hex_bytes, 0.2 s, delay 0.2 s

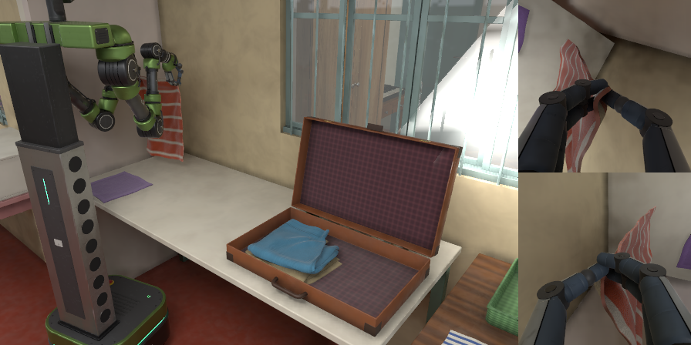R -415 426 2174, 19 91 38, -55 42 -72, 0, tips 0 -4 141, 12 0 142, -12 8 145. L -646 428 2290, 19 91 38, 25 -41 88, 0, tips 0 4 141, 12 -5 144, -12 -8 144. Base. Camera 1699, -1 39 92, 100 2 0

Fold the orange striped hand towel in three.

800800800800800800FFF800800800800800800800800800800800800800800800FFF800800800800800800800800800800800800
